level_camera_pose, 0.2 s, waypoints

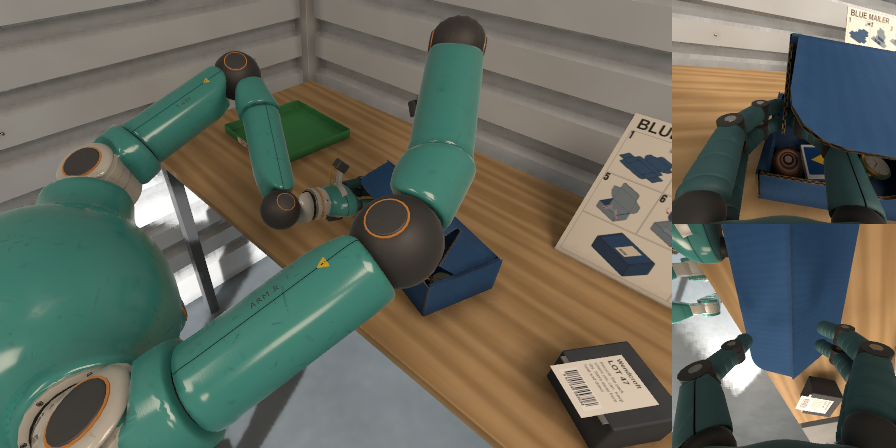R 154 413 565, -2 100 0, 91 2 42, 71, tips 0 -44 146, 12 44 147, -12 43 147. L 103 511 692, 85 19 48, 50 -9 -86, 0, tips 0 8 145, 12 -6 147, -12 -7 146. Base. Camera 1424, 0 65 76, 100 0 0
R538603391498600500591502542071t500500500i500500500m500500500 L526628423585519548550491414000t500500500i500500500m500500500 B500500500

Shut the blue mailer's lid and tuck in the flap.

R539604391498600500590502543069t500502500i500498500m500498500 L526628423586519548550491414000t500487493i500512494m500511495
